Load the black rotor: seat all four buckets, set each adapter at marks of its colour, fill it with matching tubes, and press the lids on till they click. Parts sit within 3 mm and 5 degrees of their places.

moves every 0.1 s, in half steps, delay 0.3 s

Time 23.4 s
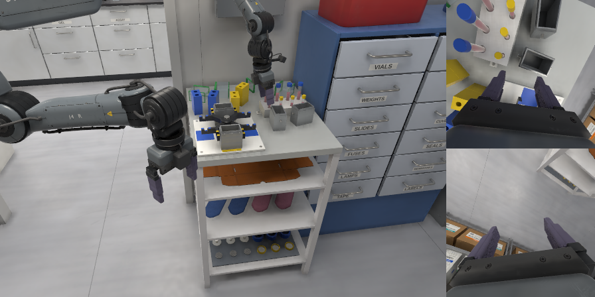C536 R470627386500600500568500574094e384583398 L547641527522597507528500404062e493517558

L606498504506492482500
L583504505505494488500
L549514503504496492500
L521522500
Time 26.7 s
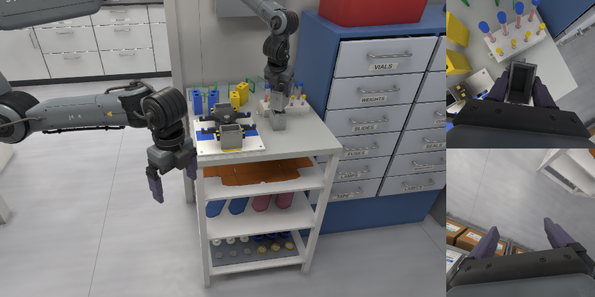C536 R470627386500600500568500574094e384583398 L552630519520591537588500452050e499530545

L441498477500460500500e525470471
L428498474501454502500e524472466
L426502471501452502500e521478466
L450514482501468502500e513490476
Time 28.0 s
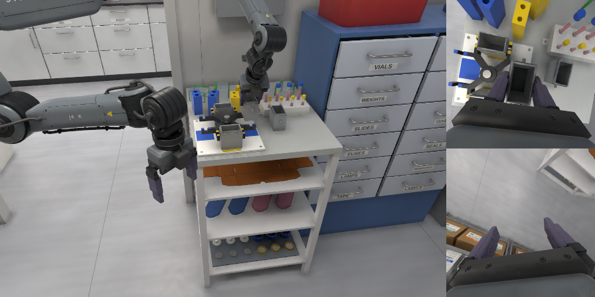C536 R470627386500600500568500574094e384583398 L524634508493591542599501515050e508526531

L502524499e502504490
L500522500e501508492
L500518500
L500526500
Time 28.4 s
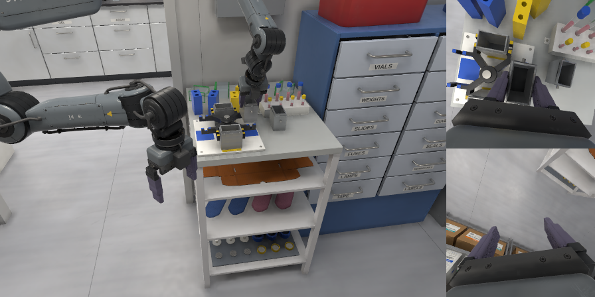C536 R470627386500600500568500574094e384583398 L523636508493591541599501515050e509526530

L500538500
L500542500
L500538500
L500526500
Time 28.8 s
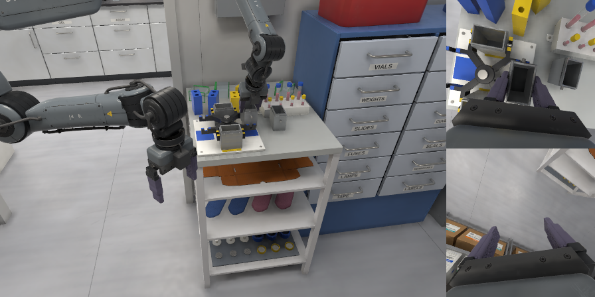C536 R470627386500600500568500574094e384583398 L524642508493591541599501515050e509528527

L500516500
hold
hold
hold
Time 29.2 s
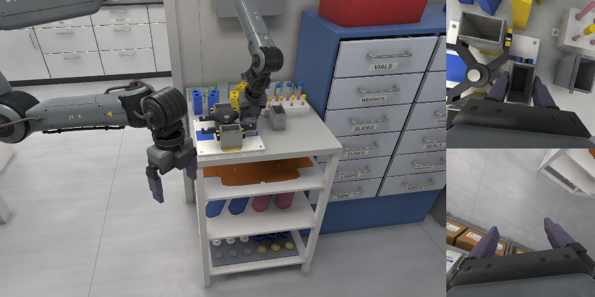C536 R470627386500600500568500574094e384583398 L524650508493591541599501515050e509533524

L500500500500500500512
hold
hold
hold
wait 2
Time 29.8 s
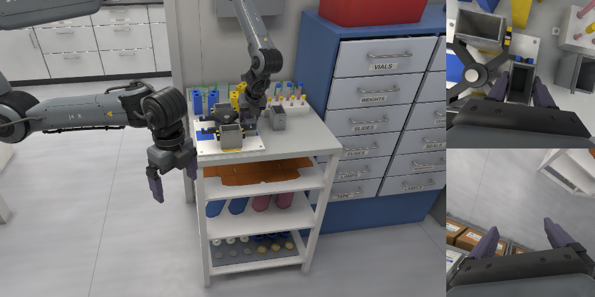C536 R470627386500600500568500574094e384583398 L524651508493591541599501514054e508534523

L500496500
L500478500
L500460500
L501452502
L507458502499500498503
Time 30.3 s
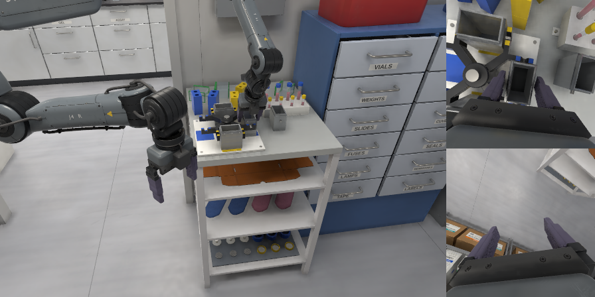C536 R470627386500600500568500574094e384583398 L523650508493591541599501514062e508533524

L523478509492500499500
L545496519483502499500
L575504533471504496500
L597504540462504496500
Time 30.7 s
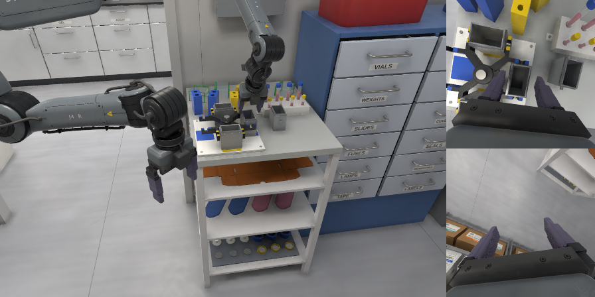C536 R470627386500600500568500574094e384583398 L525641508494592540599501514062e508528528

L606502544459504495500
L596506539461506494500
L566516528472504495500
L536524514485502497500e504508489
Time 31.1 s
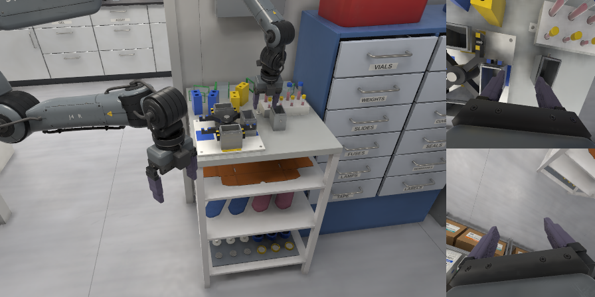C536 R470627387500600500568500574094e384583398 L542642516496598518599502512065e505524539

L513518502
L504504499
hold
hold
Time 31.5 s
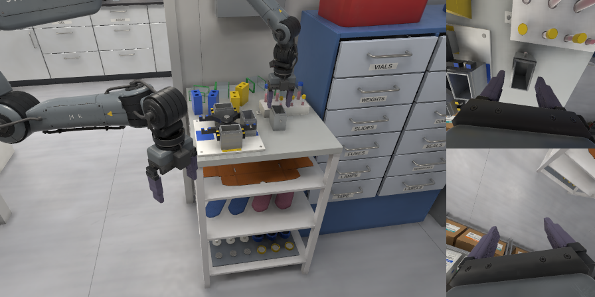C536 R470627386500600500568500574094e384583398 L555646521499600500600501509065e504524540

hold
L500502500
L500510500
L500520497
L500534497
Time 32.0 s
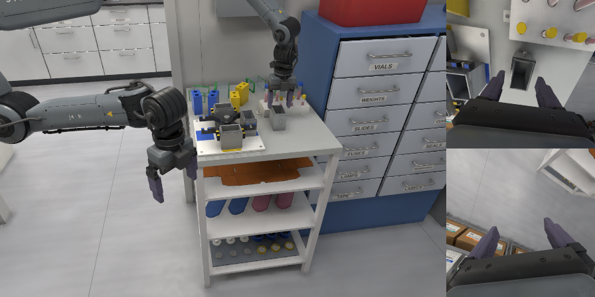C536 R470627386500600500568500574094e384583398 L555646521499600500600501509065e504524540

L500544500
L498538501
L498524501500500500460
L501510502500500500460
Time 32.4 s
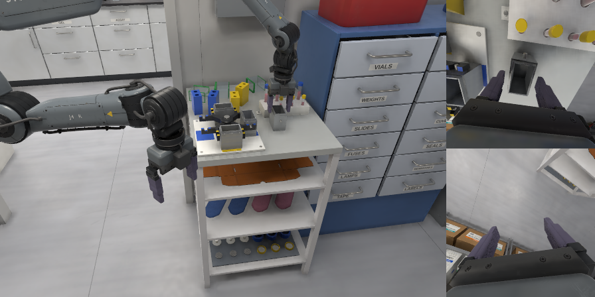C536 R470627386500600500568500574094e384583398 L555651521499600500600501509065e505527537

L500502500500500500460
hold
L500500500500500500460
L500500500500500500490
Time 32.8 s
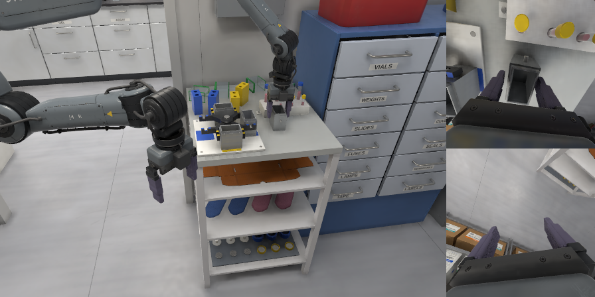C536 R470627386500600500568500574094e384583398 L555656521499600500600501509061e505532534

L500498500500500500490
L500482500500500500490
L494460500
L473434505
L444414508
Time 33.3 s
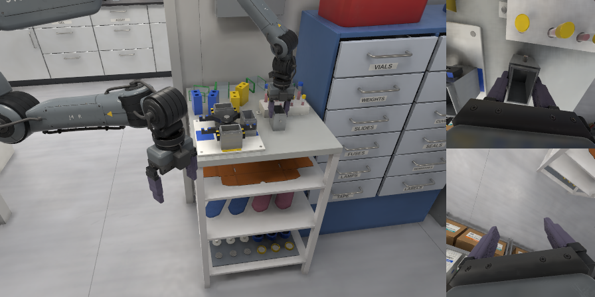C536 R470627386500600500568500574094e384583398 L555656521499600500600501509050e505532534

L414406507500498500500
L393412501
L387438494498498501500
L387464488
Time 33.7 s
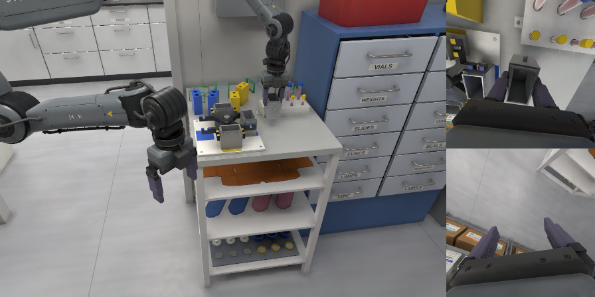C536 R470627386500600500568500574094e384583398 L546640522500600501600500509050e501521547

L388484480500498503500
L392494471500496503500
L394498462
L397498456500498500500
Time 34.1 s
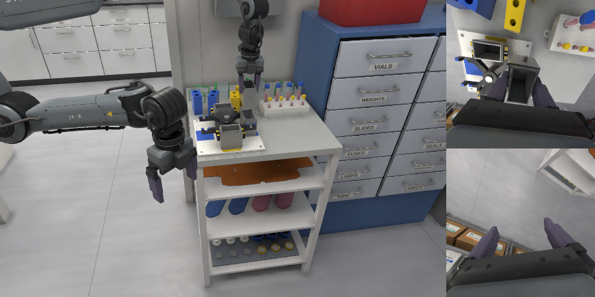C536 R470627386500600500568500574094e384583398 L521628520500600500599500511050e489509563

L399498446500498500500
L405500441498498501500
L425510449498498501500
L446520462
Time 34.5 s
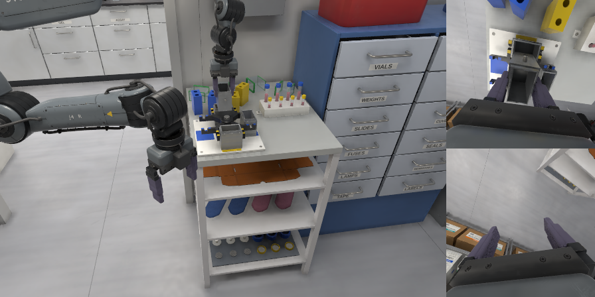C536 R470627386500600500568500574094e384583398 L497628511500600501599500513050e486507565

L471530478
L491534492
L500520500
L501504502
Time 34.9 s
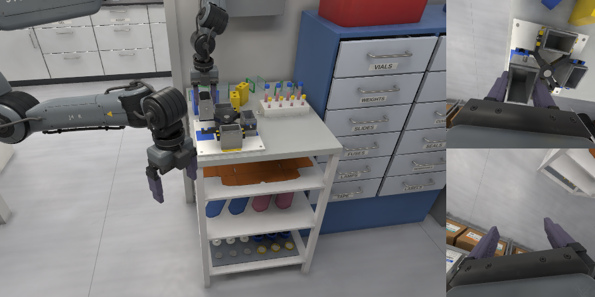C536 R470627386500600500568500574094e384583398 L482631501500600500599500514050e492513560

hold
hold
L500502500
L501508502501500502500
L500518503
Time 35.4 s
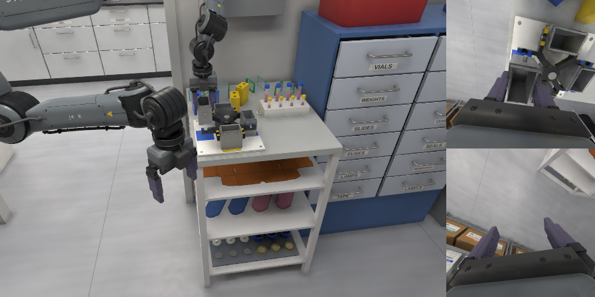C536 R470627386500600500568500574094e384583398 L482635501499600500599501514050e494516557

L500524500
L500522500e510508487
L500518500
L502524499
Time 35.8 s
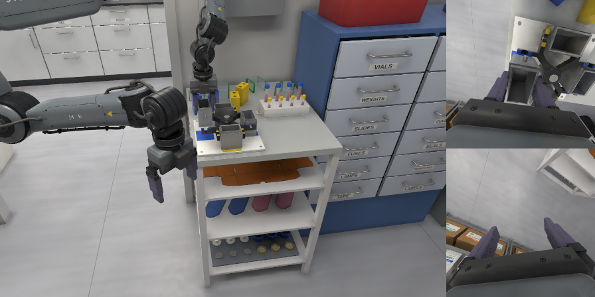C536 R470627386500600500568500574094e384583398 L482639501499600500599501514050e495517556

L498536501
L498540501
L500538500
L500528500
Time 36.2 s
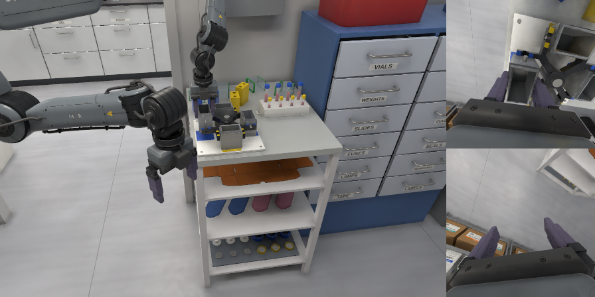C536 R470627386500600500568500574094e384583398 L482645501499600500599501514050e497520553

L500518500
hold
L500500500
hold
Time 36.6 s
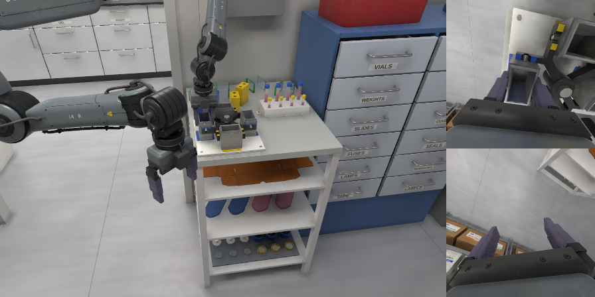C536 R470627386500600500568500574094e384583398 L482652501499600500599501514050e498525549

hold
L500500500500500500512
hold
hold
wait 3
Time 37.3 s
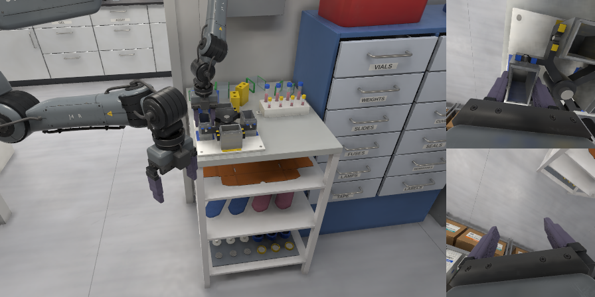C536 R470627386500600500568500574094e384583398 L482653501499600500599501514050e499526549

L500488500
L500468500
L501454502
L501452502
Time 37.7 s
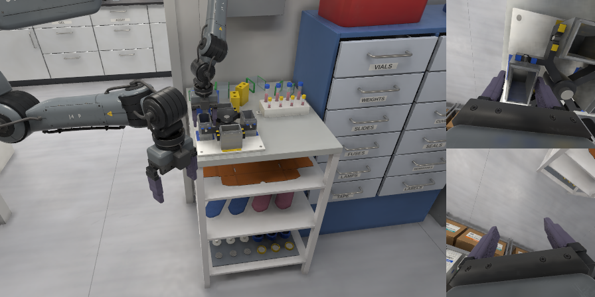C536 R470627386500600500568500574094e384583398 L482653501499600500599501514062e499526549

L506464510500502500489
L517484530500508500500
L531498558500516500500
L548502588500524500500
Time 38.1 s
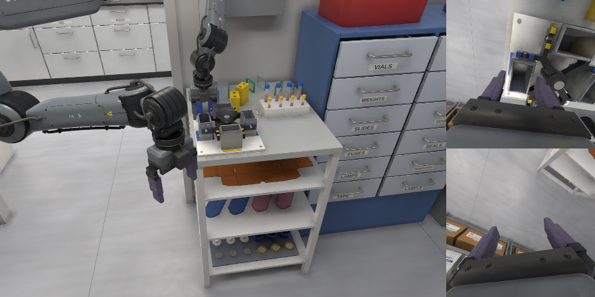C536 R470627386500600500568500574094e384583398 L482644501499600500599501514062e497520553

L559500607500530500500
L561500611500530500500
Re500502500 L561500611500530500500e465470533
L561500611499532498500
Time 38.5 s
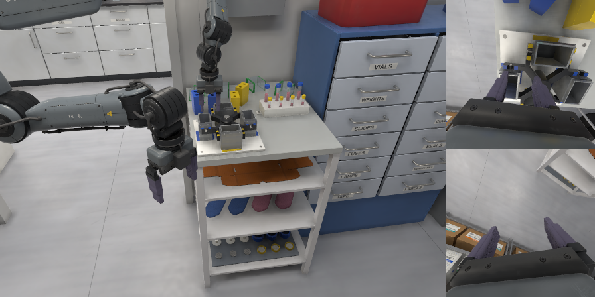C536 R470627386500600500568500574094e384583398 L489642513499600500600501502051e491513560

L562500610499532498500
L561500611500530500500
L562500607500530500500
L559500610500530500500
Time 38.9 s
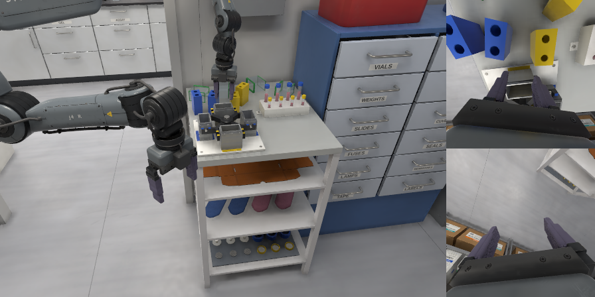C536 R470627386500600500568500574094e383583398 L502642538499600500598501478051e484506567

L551500593500526500500
L534500565500518500500
L520500536500512500500
L509500513
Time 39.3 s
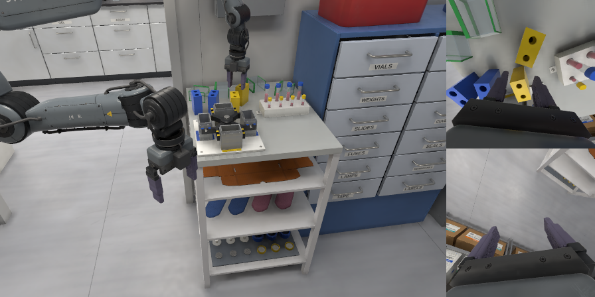C536 R470627386500600500568500574094e383583398 L516642563499600500590501456051e483505568

hold
L500500500
L500500500
L500508500
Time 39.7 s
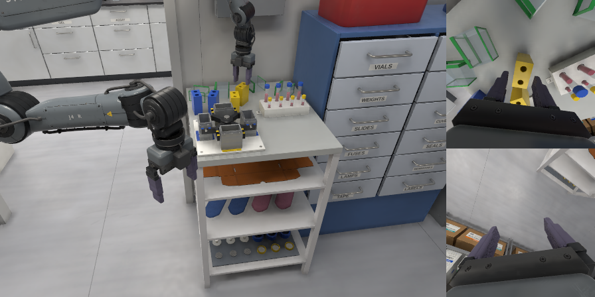C536 R470627386500600500568500574094e383583398 L521642573499600500585501447051e485506567

L502522499
L500530500
L500532500
L500524500502500499460
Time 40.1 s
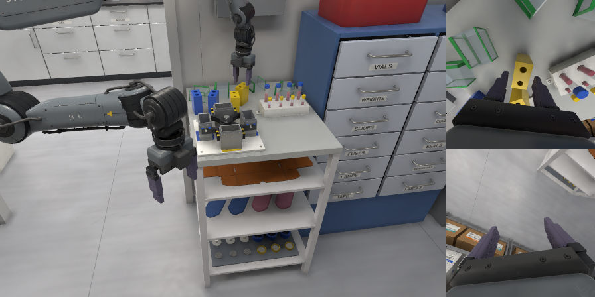C536 R470627386500600500568500574094e383583398 L521644573499600500585501447051e485507566

L500510500500500497460
L500502503500500500460
L500500503500500500460
L500500497500500500490
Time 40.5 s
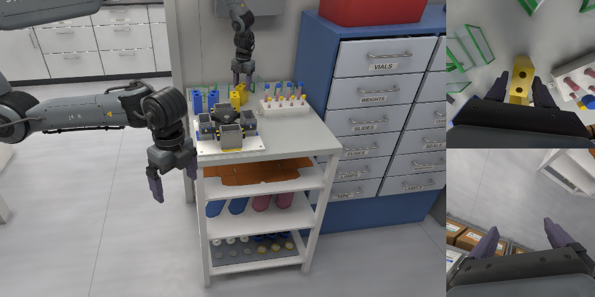C536 R470627386500600500568500574094e383583398 L521650573499600500585501447051e488512563

L499500498500500500490
L500488500500500500490
L500466500
L503440500
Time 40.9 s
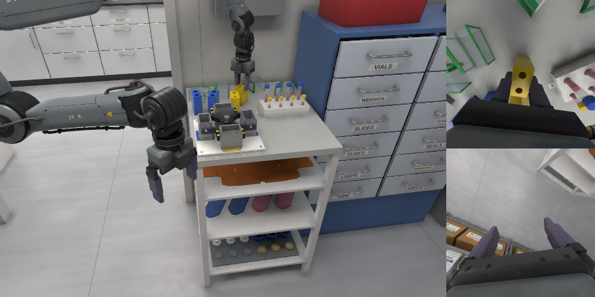C536 R470627386500600500568500574094e383583398 L521650573499600500585501447037e488512563

L502416499e455448536
L493402482500510500500e443438538
L480400454498526501500e439436533
L465414422498540501500
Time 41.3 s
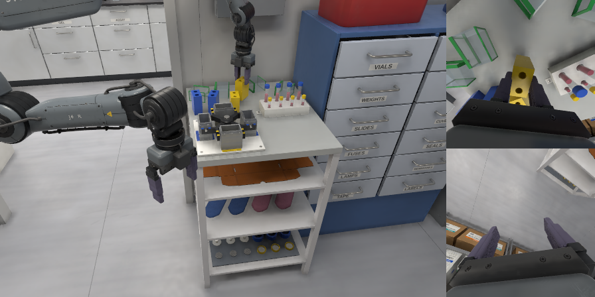C536 R470627386500600500568500574094e383583398 L521640573499600501585501447037e485506566

L456440399498552501500
L450466385498560501500
L447486382498560501500
L447502385498558501500
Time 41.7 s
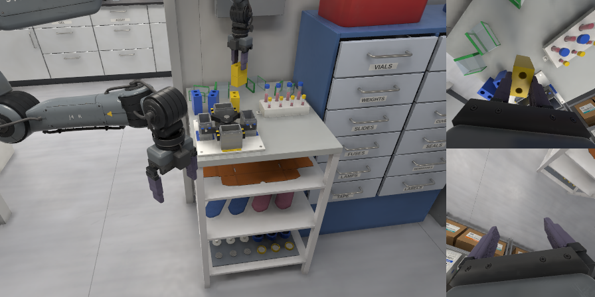C536 R470627386500600500568500574094e383583398 L516620560500600501571501429037e472493574

L450514392498556501500e532532486
L463526416498544501500
L477536451497524500500
L489532478497510500500
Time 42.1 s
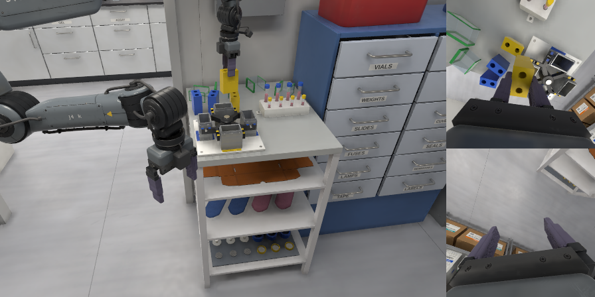C536 R470627386500600500568500574094e383583398 L504618535499600501531501405037e473490573

L496516495500504500500
L500502500
hold
hold
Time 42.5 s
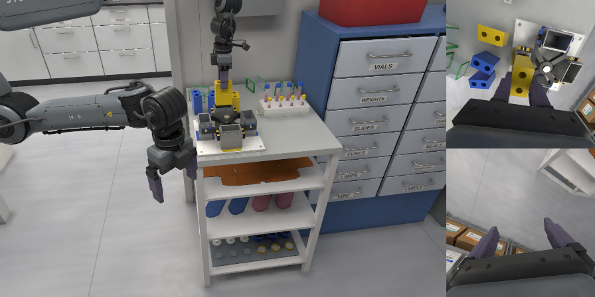C536 R470627386500600500568500574094e384583398 L500625525499600500515500401037e480498569

L502502499
L503508500501500502500
L501514502
L500518500
L498512501
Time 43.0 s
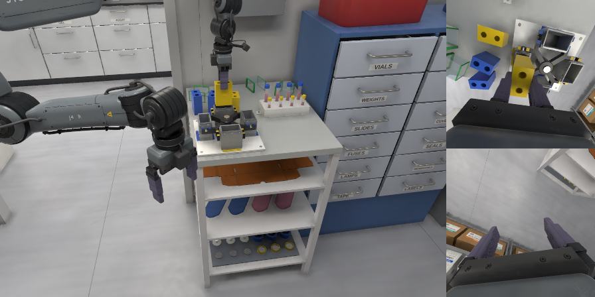C536 R470627386500600500568500574094e384583398 L500625525500600500514500401037e480498569

hold
hold
hold
L500508500
